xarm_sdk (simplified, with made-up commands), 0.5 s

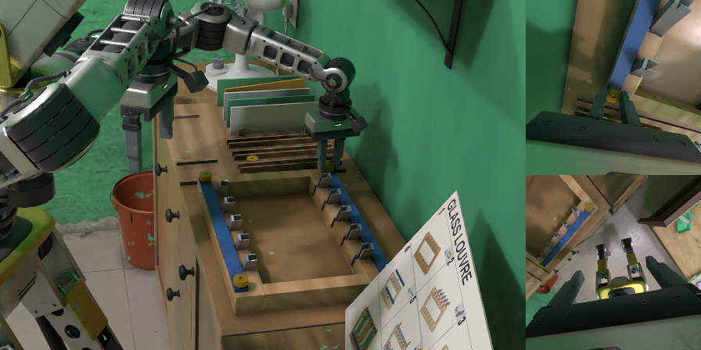R 278 -24 326, 0 0 -100, 0 -100 0, 110. L 469 489 68, 0 0 -100, -81 -59 0, 24. Base. Camera 742 -1078 941, -22 84 -50, 96 29 5
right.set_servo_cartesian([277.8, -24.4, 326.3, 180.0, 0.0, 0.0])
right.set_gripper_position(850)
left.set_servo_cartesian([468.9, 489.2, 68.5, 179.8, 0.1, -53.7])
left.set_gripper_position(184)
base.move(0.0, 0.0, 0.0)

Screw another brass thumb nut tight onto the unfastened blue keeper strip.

right.set_servo_cartesian([278.1, -24.3, 326.0, 180.0, 0.0, 0.0])
left.set_servo_cartesian([468.9, 489.1, 67.5, 179.8, 0.1, -121.3])
left.set_gripper_position(0)
base.move(-0.1, 0.0, 0.0)
